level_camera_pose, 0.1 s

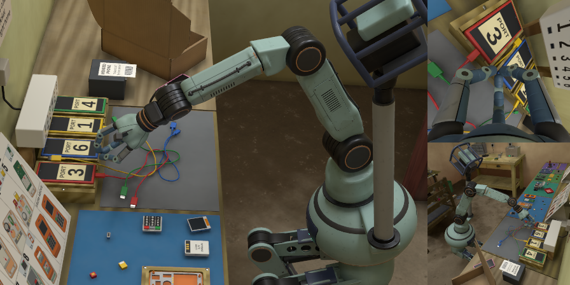R -190 1141 1412, -71 70 1, -35 -35 87, 5, tips 0 -12 144, 8 5 143, -9 5 143. Base. Camera 1227, 6 61 79, 100 -9 0
R453785603429570501465465587005t500500500i500500500m500500500 B500500500

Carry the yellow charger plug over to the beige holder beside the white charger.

R456788603429571501466465587019t500494503i507504504m493504504
